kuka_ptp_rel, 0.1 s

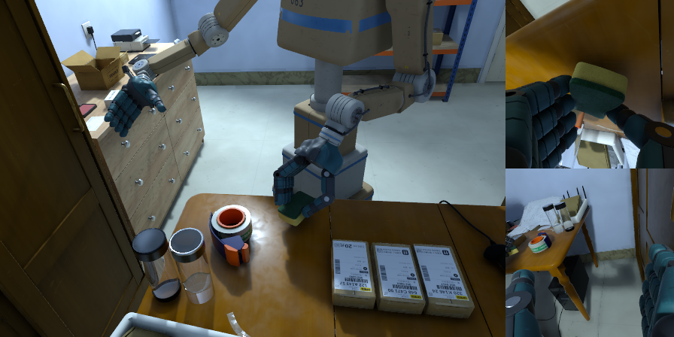R joints 24 36 40 115 -78 1, 599 -352 151, 49 83 -26, 78 -55 -29, 156, tips 0 -96 181, 43 93 184, 14 93 184, -14 93 184, -43 93 184. L joints -18 6 120 8 -63 -69, 425 296 74, 62 1 -79, -31 93 -23, 43, tips 0 37 180, 43 -32 183, 14 -32 183, -14 -32 183, -43 -32 183. Torso joints 608. Camera 882 791 688, -44 -67 -59, -80 59 -7

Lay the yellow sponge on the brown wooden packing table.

L: PTP_REL {A1 -0.49, A2 -0.43, A3 -0.87, A4 -0.07, A5 1.30, A6 -0.54}
L: GRIP(27.9)
